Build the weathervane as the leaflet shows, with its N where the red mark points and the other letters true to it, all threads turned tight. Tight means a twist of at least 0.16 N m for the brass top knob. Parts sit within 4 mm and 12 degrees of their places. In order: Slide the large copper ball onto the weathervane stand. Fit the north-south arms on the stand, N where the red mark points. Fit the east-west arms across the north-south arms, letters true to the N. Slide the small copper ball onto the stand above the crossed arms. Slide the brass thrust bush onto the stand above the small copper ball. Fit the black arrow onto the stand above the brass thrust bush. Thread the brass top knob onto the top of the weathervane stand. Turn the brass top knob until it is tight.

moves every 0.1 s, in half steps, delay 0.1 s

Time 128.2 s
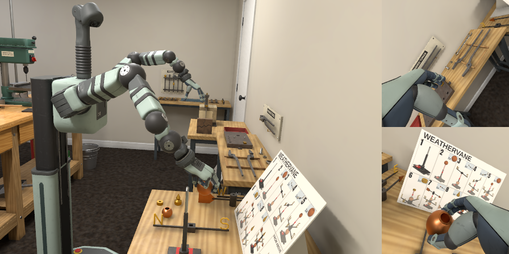C513 R517598479514593535592500462045t513509605i520567605m505567605r491536547e448516509 L507559668500600500402500519081t513510603i518411604m503411605r489410602e418508697

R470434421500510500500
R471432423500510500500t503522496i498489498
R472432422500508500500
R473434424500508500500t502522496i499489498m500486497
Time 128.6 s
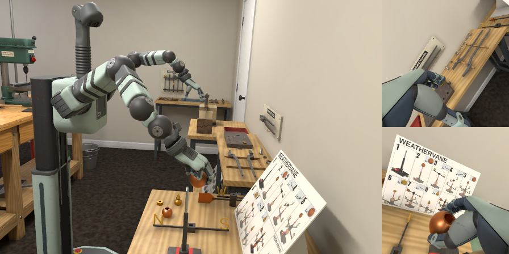C513 R512586463517593534590500456040t513512604i520563605m505566605r491536547e442512502 L507559668500600500402500519081t513510603i518411604m503411605r489410602e418508697

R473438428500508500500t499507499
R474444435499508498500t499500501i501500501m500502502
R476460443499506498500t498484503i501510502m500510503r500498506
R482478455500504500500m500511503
